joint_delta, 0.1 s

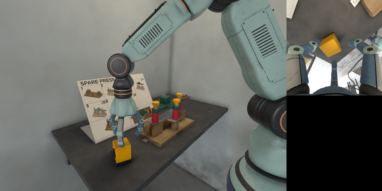R joints -19 14 108 -5 49 -150, 405 141 105, -1 0 -100, -99 14 1, 80, tips 0 -48 147, 41 24 147, -42 24 147. Torso joints 188. Base. Camera 140 510 391, 44 -85 -29, -89 -46 1

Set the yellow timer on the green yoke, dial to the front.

R498509501499490504501t500499500i500500500m500500500 B500500500
